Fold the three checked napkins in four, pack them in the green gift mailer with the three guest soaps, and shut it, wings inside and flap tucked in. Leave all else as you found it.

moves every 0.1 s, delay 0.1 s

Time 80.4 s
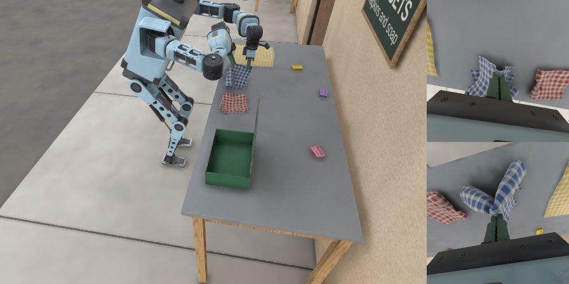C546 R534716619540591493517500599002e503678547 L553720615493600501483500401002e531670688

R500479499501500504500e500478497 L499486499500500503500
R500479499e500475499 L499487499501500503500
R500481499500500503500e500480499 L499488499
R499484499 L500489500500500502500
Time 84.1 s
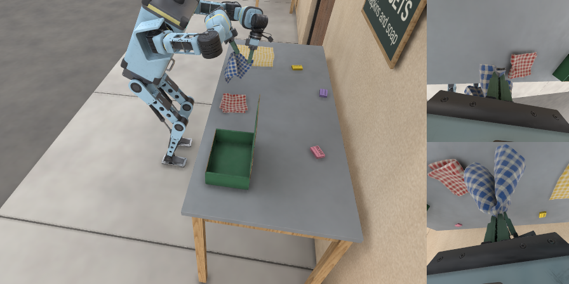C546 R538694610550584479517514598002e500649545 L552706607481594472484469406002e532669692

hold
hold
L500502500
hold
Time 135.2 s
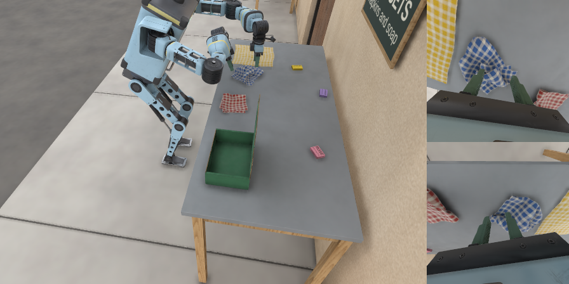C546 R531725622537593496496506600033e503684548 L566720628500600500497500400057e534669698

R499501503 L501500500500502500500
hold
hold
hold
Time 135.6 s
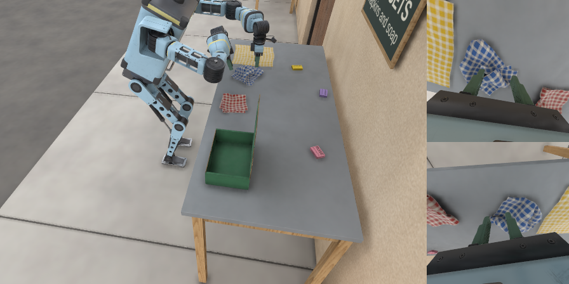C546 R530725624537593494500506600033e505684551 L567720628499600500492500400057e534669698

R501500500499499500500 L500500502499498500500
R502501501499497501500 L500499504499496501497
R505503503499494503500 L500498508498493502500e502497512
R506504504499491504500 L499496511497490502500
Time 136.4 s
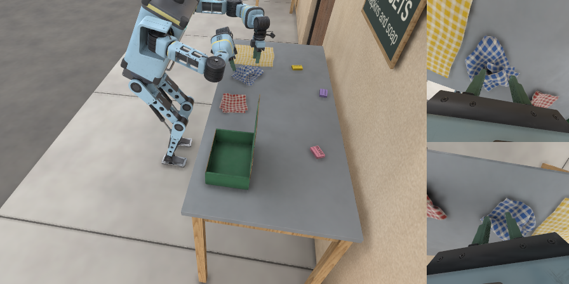C546 R534728627529596497479509597033e505684552 L566718635495600493516494402051e535669708

R506507505498487505500 L500495516496485504500
R506508504498487505503 L499494515496485504500
R505508504498487505500 L500495516497485504500
R504508504498487506500 L500495516497485504496
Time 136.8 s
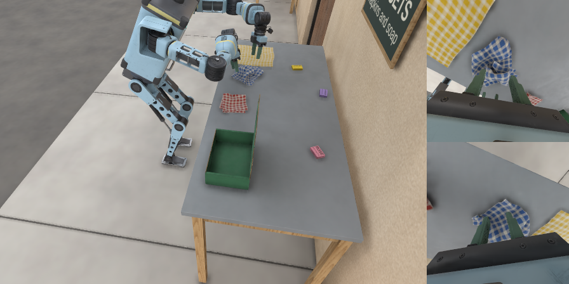C546 R537732629522598499459510591036e506684554 L566715643491598485539490409051e536670718

R504508503498487506500 L500495515496485504500e499498522
R503509502498487505500 L500495515496485504500e498499522
R502509501498487505500 L500494516497485504500
R501509501498487505500 L500495516496485505497
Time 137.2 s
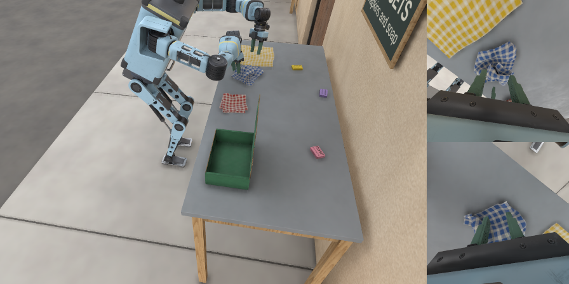C546 R539736630513599500441508580036e507684557 L566713649489597478560488421047e535670728

R501509501499489505500 L501495516496485505500
R500509501499491505500 L501495516496485504500
R500510500499493503500 L501494515496485504500
R500510500500495503500e500501501 L501494516497485504497
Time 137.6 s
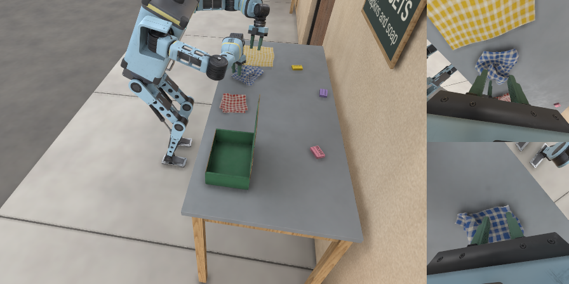C546 R539740630506600499428505569036e508685559 L566710656489594469578488438044e533672738

R500511500501496503500 L500494516497485504500
R500511500500496502500 L500494515496486504500
R499511500500497502500 L501496514496487504500
R500509500500497502500 L501496512497489503500
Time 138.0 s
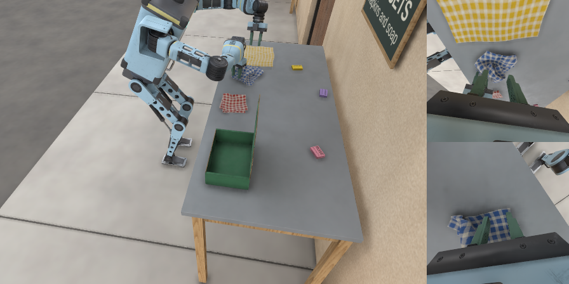C546 R539745630502600500424502565036e508687559 L566708663491592461590491458041e530673747

R500507500 L501497508498492502500e495497512
R500504500500499501500 L500498505499495501500
L500499502500498501500
hold
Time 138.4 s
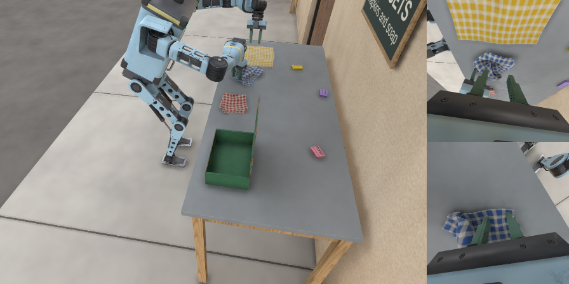C546 R539747630500600500422500563036e508688560 L566707667493591458594492468041e527672752

hold
hold
R499503500500500500494
hold
R500503499
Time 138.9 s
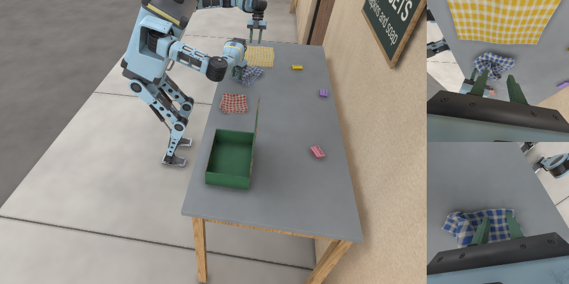C546 R539747630500600500422500562031e508688560 L567707667493591458594493468041e527672752

hold
R500503499500500500495
hold
hold
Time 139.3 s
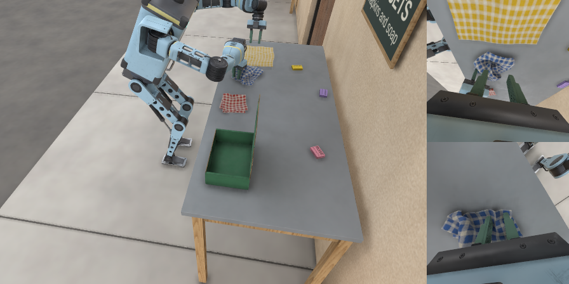C546 R539747630500600500422500562025e508688560 L567707667493591458594493468041e527672752

hold
R500503499500500500494
hold
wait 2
R500503499499500500495
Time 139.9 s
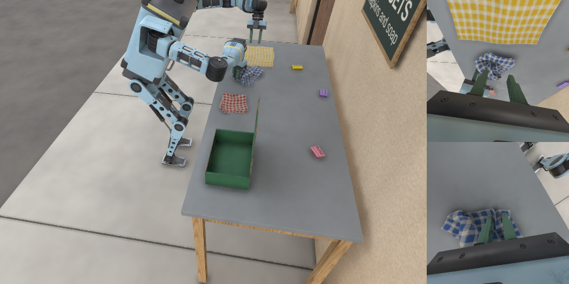C546 R539747630500600500422500562019e508688560 L567707667493591458594493468041e527672752

hold
hold
R500503499500501500500
R500503499500501500495
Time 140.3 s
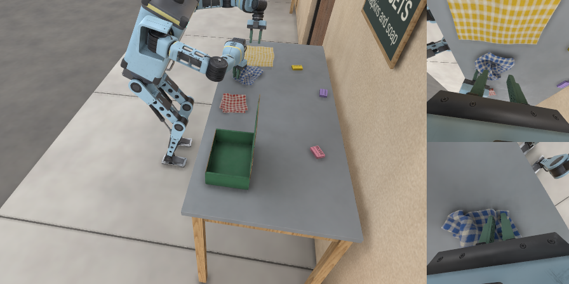C546 R539746630500600500422500562015e508688560 L567707667493591458594493468041e527672752

hold
hold
hold
R500503500500500500497
hold
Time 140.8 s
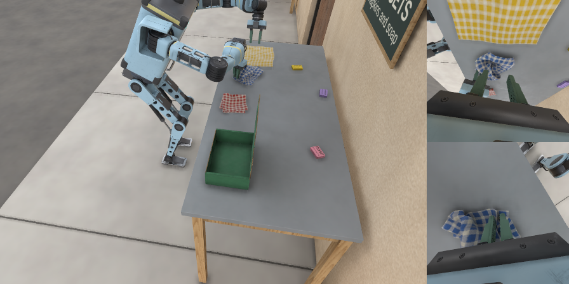C546 R539746630500600500422500562006e508688560 L567707667493591458594493468041e527672752

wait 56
R500500499 L500500500499499500500
R501496499500500499500 L500500500498499501500
R502489499500499498495 L500498500497500501500
R504483498501499497500 L500497500495500501500
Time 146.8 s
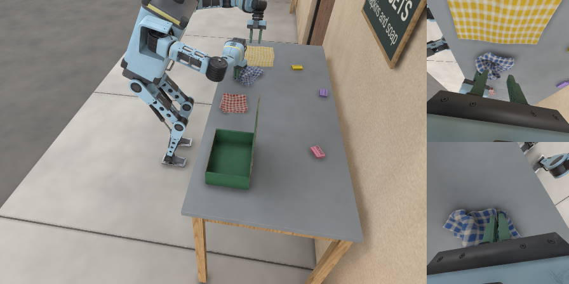C546 R539746630500600500422500562005e508688559 L567707667493590457595493469041e527672753

R505477498501499496500 L500496499494499502500
R505474497501499496500 L500496499493499503503
R506473497501499496500e501483494 L500495499493499503500
R506473497501498496500 L500496500493498502500
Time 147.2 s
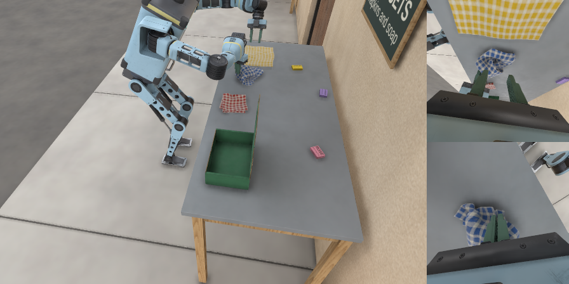C546 R541736629506600502421504561003e508683557 L567705666490586449595493470044e526674755

R506472497501498496500 L500496500493498502500
R506472497501499496500 L500495499492499503503
R507472497501499496500 L500496499492499503500
R507472497501499497500 L500496499493499502500
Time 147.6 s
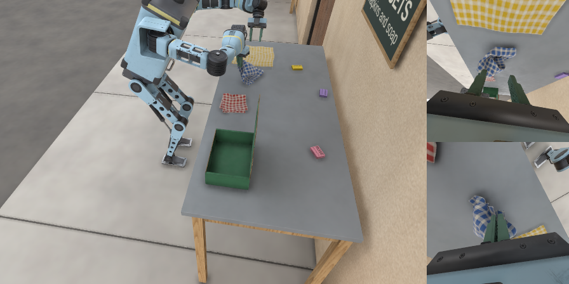C546 R544724628512599503420508559003e508677555 L567703666488579440596493473047e524677757

R507471497501499497500 L500495499493499502500
R507470496501498496500 L499495499493499503503
R507470497502498495500 L500495500493499503500
R507470497503498494500e497484494 L500496500493499502500
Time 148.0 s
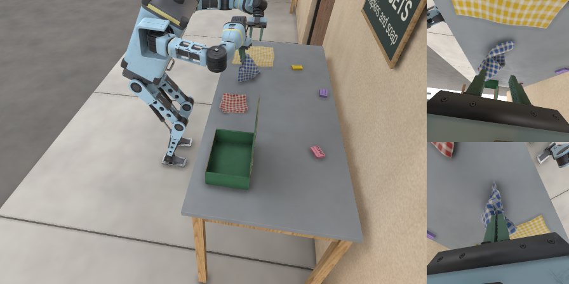C546 R547711626517598505419511558003e508671553 L566700666487571431597494475050e523679759

R507470497503497494500e496484493 L500495500492499502500
R507468497503497494500 L500495499492499503503
R508469497503497494500 L500495499493499503500
R508469496503497494500 L500495499493499502500
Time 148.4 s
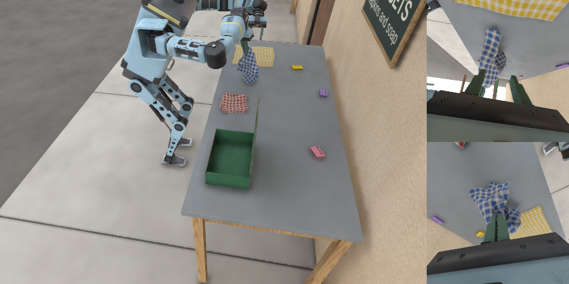C546 R550697625526596511418516555003e506664551 L567698665485562423597495477053e521682761

R508468496504497494500 L500495500493498502500
R508467497504497494500 L500495500493499502500
R508467497503497494500 L500495500493499503500
R508466497503497494500 L500495500492499503504
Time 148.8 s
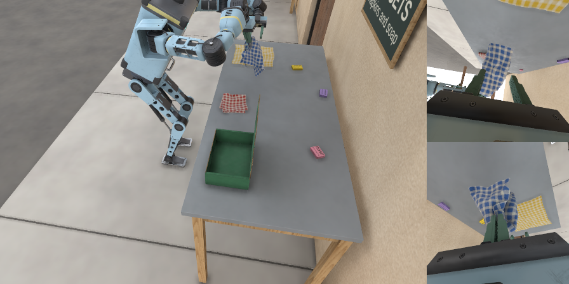C546 R554683624534592517417520553003e505659549 L566696665485553417598496479053e519685762

R508466496503497494500e496485497 L500495500492499502500e496504504
R508465496504497494500e495484496 L500495500493499502503
R508465496504497494500 L500495499493499503500
R508466496503497494500 L500495499493499503500
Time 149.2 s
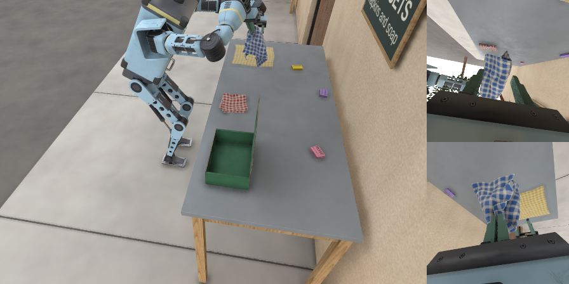C546 R557667622541588524417525550003e503653547 L567694665484543411598498481059e518687764

R508468496503498494500 L500495500494499502500
R506473497503498495500 L500496500495499502500
R504481498 L500497500496499501500
R503488499501499498500 L500499500497500501500
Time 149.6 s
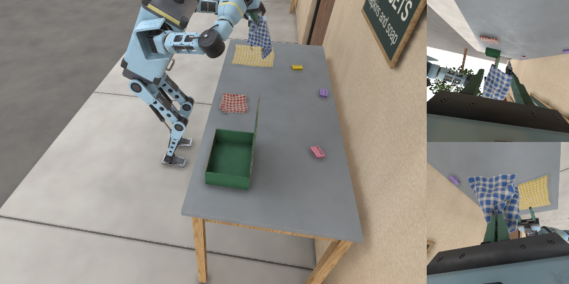C546 R561654620547583530418529548003e502649547 L567691665484533407599500483059e517690764

hold
hold
hold
R500500500
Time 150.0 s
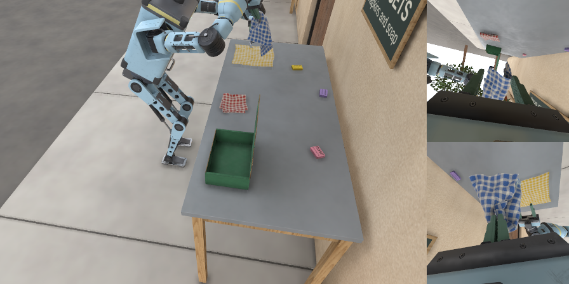C546 R561650620548582531418530548003e502648548 L567691665484531406599500483059e516691764

hold
hold
hold
hold
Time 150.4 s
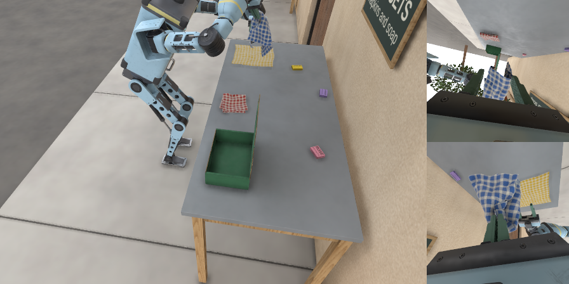C546 R561650620548582531418530548003e502648548 L567691665484531406599500483059e516691764

hold
L499496498499500500504
L499491496498500500511
L499483492496499501500
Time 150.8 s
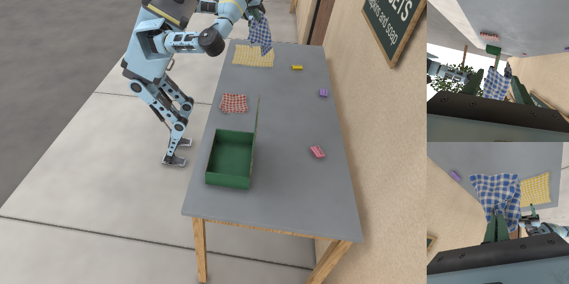C546 R561650620548582531418530548003e502648548 L566691665484530406599500483063e516691764

L499475489494499501510
L498469486492500501500e506496494
L498465485491500501510e507495492
L497464484491500501500e507497490
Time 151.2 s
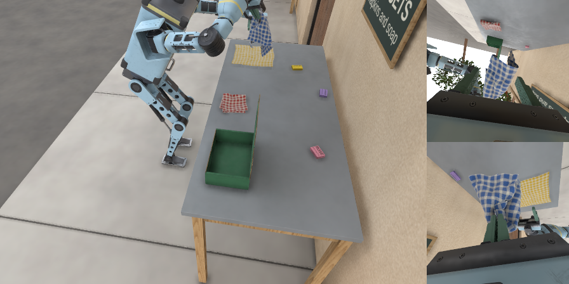C546 R561650620548582531418530548003e502648548 L566680660484522404599500484080e518690762

L498465484491500502508e507498490
L498469486492500502500e507498490
L498472489493500501500e506498491
L499480492495500501500e504498494
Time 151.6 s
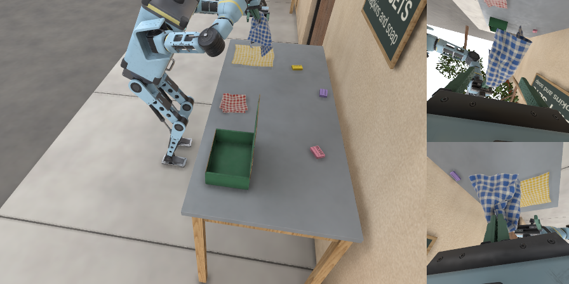C546 R561651620548582531418530548003e502648548 L565665654483509402599500483098e521689758

L499489495497500501500
L500495498498500500500
L500498500499500500503
hold
